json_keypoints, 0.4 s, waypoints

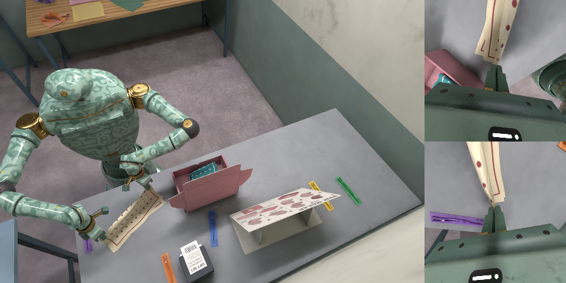R 587 -112 904, 18 11 -98, 84 51 21, 2. L 438 124 903, 17 10 -98, -84 -50 -20, 2. Base. Camera 998 218 2039, -50 22 -84, 39 92 1
{"right": {"points": [565.5, -124.9, 1021.2, 577.8, -117.3, 901.6, 596.3, -106.0, 906.2]}, "left": {"points": [417.9, 112.1, 1021.0, 428.7, 118.7, 901.2, 447.2, 129.8, 905.5]}, "base": [0.0, 0.0, 0.000]}

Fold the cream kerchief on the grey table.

{"right": {"points": [543.7, -138.8, 997.3, 558.8, -130.2, 878.2, 575.4, -120.1, 882.7]}, "left": {"points": [394.6, 98.6, 997.1, 408.7, 106.8, 877.8, 425.5, 116.7, 882.1]}}
